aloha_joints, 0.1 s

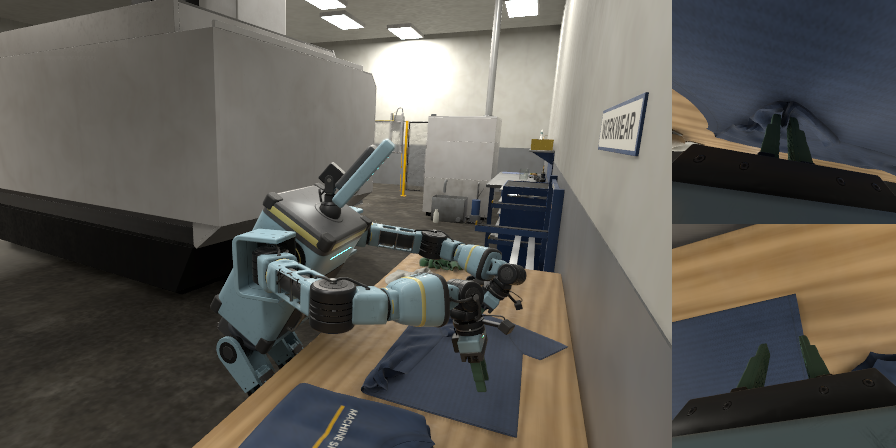R joints 122 40 -93 87 79 -78 48, 639 -241 898, 29 0 -96, 0 -100 1, 42. L joints 113 24 -91 51 102 -111 28, 562 249 838, -52 1 -85, -1 -100 0, 11. Torso joints 363. Base. Camera 690 -1205 1449, -40 89 -20, 91 41 2
[1.975, 0.418, -1.587, 0.886, 1.779, -1.941, 0.496, 0.10, 2.134, 0.698, -1.615, 1.512, 1.378, -1.354, 0.835, 0.38, 0.363, 0.000, 0.000, 0.000]

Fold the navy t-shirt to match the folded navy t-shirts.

[1.971, 0.417, -1.588, 0.883, 1.776, -1.937, 0.493, 0.27, 2.134, 0.698, -1.615, 1.512, 1.378, -1.354, 0.835, 0.38, 0.363, 0.000, 0.000, 0.000]
